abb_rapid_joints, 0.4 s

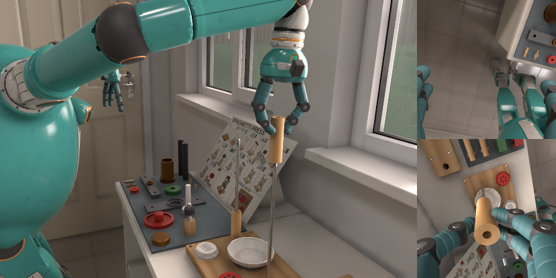R joints 106 101 -88 64 -75 104 12, 382 -625 370, -4 3 -100, -89 44 5, 17, tips 0 -20 145, 12 14 146, -12 14 147. L joints 86 80 -55 127 -75 95 -22, 358 234 288, 0 0 -100, 0 -100 0, 126, tips 0 75 145, 12 -74 147, -12 -74 147. Torso joints 473. Base. Camera -101 -1084 521, 55 79 -27, 82 -57 1
T_ROB_R: MoveAbsJ [105.7,101.3,-87.9,64.1,-75.1,104.4,12.4], vmax, fine, tool0;
T_ROB_R: g_MoveTo 16.5;
T_ROB_R: Set_thumb [0.0,-19.8,145.2];
T_ROB_R: Set_index [11.5,14.1,146.3];
T_ROB_R: Set_middle [-11.5,13.6,146.7];
T_ROB_L: MoveAbsJ [85.9,79.9,-55.4,126.7,-75.4,95.4,-21.7], vmax, fine, tool0;
T_ROB_L: g_MoveTo 126.1;
T_ROB_L: Set_thumb [0.0,75.1,145.4];
T_ROB_L: Set_index [11.5,-74.1,146.5];
T_ROB_L: Set_middle [-11.5,-74.1,146.5];
Set_torso [472.9];
Set_base [0.0,0.0,0.0];

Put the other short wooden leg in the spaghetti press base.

T_ROB_R: MoveAbsJ [104.4,102.4,-88.3,66.6,-74.3,102.5,13.3], vmax, fine, tool0;
T_ROB_R: g_MoveTo 1.6;
T_ROB_R: Set_thumb [0.0,-14.2,143.3];
T_ROB_R: Set_index [11.5,10.2,144.9];
T_ROB_R: Set_middle [-11.5,10.6,145.7];
Set_base [0.0,-0.1,0.0];
